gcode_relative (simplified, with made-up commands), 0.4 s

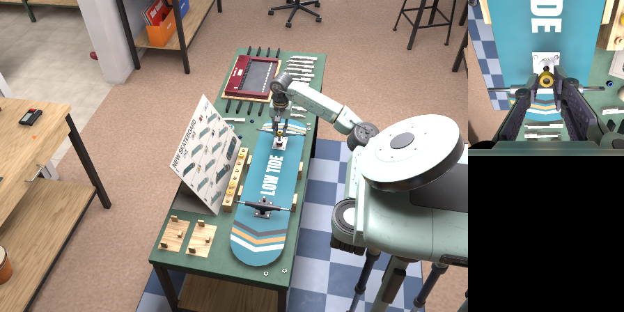R 533 -481 144, 1 0 -100, 100 -1 1, 22. Base. Camera 336 786 1346, 21 -66 -72, -97 -24 -7

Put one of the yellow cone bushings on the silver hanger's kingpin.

G91 G1 X0.4 Y0.8 Z-26.3 A0.0 B0.0 C0.0 S12.5
